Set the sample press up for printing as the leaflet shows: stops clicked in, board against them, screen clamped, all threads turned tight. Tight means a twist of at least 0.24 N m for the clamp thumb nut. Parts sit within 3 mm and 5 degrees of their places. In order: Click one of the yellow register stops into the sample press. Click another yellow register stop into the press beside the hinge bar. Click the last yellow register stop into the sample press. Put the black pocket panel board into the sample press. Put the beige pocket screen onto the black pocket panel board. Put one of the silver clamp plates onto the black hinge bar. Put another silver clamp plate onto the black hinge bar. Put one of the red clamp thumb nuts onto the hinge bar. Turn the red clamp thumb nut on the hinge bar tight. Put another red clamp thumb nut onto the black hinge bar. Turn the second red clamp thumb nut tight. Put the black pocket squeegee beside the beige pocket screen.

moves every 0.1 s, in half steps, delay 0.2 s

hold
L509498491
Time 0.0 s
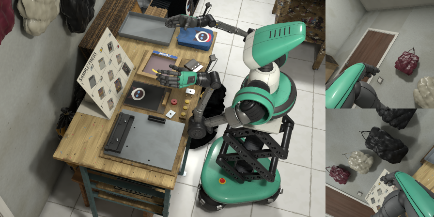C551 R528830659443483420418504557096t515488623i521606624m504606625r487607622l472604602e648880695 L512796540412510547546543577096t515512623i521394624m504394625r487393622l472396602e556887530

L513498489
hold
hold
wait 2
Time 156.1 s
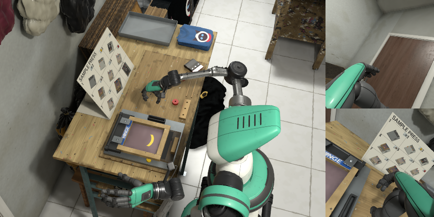C551 R499877564500600500409500540046t515517624i524578626m506578625r490540565l479539559e602841581 L467796401408510538538543582096t515512623i521394624m504394625r487393622l472396602e510887397

R530506518500536500500
R528506518500536498500
R528504520500538498500
R528504518502538500500
R528506520502538500500
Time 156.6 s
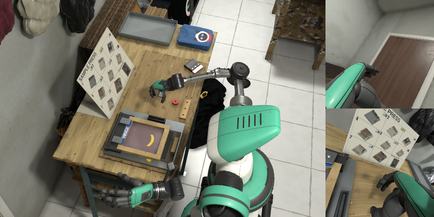C551 R506878568499600500426500567046t515517624i524578626m506578625r490540565l479539559e605842581 L467796401408510538538543582096t515512623i521394624m504394625r487393622l472396602e510887397

R528506520500538500500
R528506518500538498500
R528508518500538498500
R528508518500538500500
R530506520500538500500
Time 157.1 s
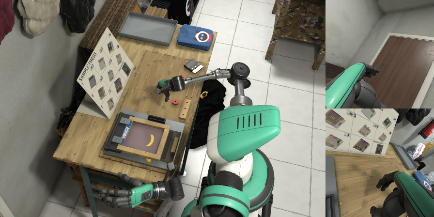C551 R514880574500600500457500590046t515517624i524578626m506578625r490540565l479539559e605843581 L467796401408510538538543582096t515512623i521394624m504394625r487393622l472396602e510887397

R530506518500536500500
R528506518500538498500
R528508520500538498500
R528508520500538500500
R528512518500538500500
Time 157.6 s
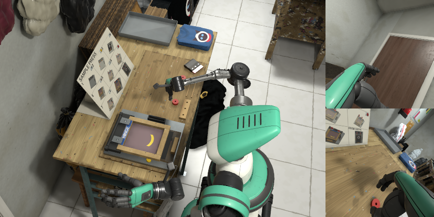C551 R522882579500600500491500600046t515517624i524578626m506578625r490540565l479539559e605843581 L467796401408510538538543582096t515512623i521394624m504394625r487393622l472396602e510887397

R528516518500536500500
R521530512500526498500
R513540507500516498500
R504528504
R502510502
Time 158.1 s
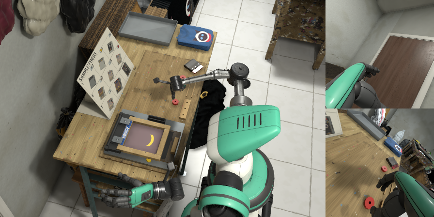C551 R529886584500600500522500597046t515517624i524578626m506578625r490540565l479539559e605844581 L467796401408510538538543582096t515512623i521394624m504394625r487393622l472396602e510887397

hold
hold
R504520494
R505540492
R506542494
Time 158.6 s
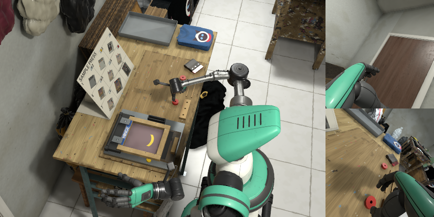C551 R530890584500600500525500597046t515517624i524578626m506578625r490540565l479539559e605844581 L467796401408510538538543582096t515512623i521394624m504394625r487393622l472396602e510887397

R504534496
R502530498
R500524500t500503500i500497500m500497500
R500516500t500505500i500495500m500495500
Rt500505500i500494500m500495500
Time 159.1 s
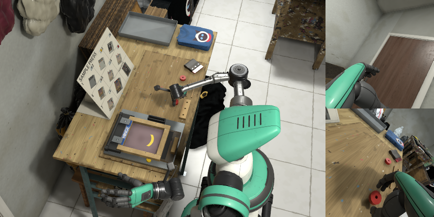C551 R531900583500600500525500597046t515517624i524578626m506578625r490540565l479539559e606846581 L467796401408510538538543582096t515512623i521394624m504394625r487393622l472396602e510887397

Rt500505500i500494500m500495500
R500500500t500504500i500494500m500495500
Rt500504500i500494500m500495500
Rt500504500i500494500m500495500
Rt500505499i500497499m500498499
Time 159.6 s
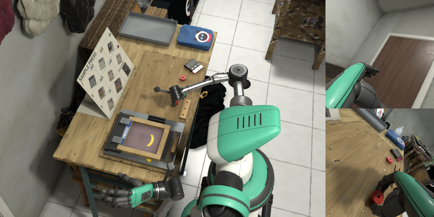C551 R531902583500600500525500597032t515523625i524570626m506570625r490540565l479539559e606846581 L467796401408510538538543582096t515512623i521394624m504394625r487393622l472396602e510887397

Rt501516496i499492497m500494497r500500498l500500498
Rt502526492i498488496m499489496r500500497
Rt503529490i498485496m499487495l501500497
Rr500500497
R500498500i498484495m500487495r500500497l501501498
